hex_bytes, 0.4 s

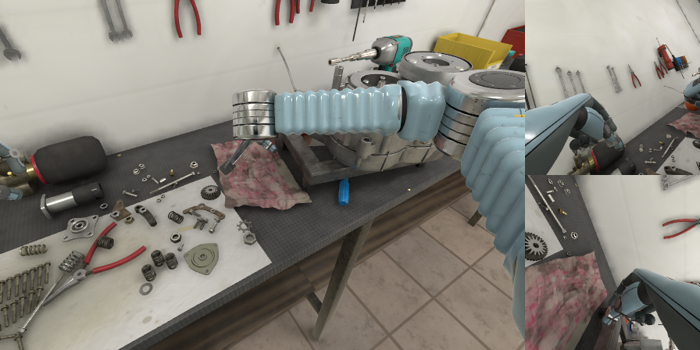R 12 365 532, 53 82 19, -40 4 92, 5, tips 17 68 129, 16 109 127, 6 70 82, -9 63 72, -20 60 62. L -361 260 285, 28 83 48, 11 47 -87, 3, tips 17 -69 129, 16 -108 127, 7 -69 82, -10 -63 72, -20 -60 62. Head -19 41. Camera 1356, 0 66 75, 100 0 0

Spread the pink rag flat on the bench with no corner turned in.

7A3BE18968D09266E2FB28008008008008008008008008008008008008008008007FF8017FF8008007FFF9A800800800800800800800800800800800800800800800800800
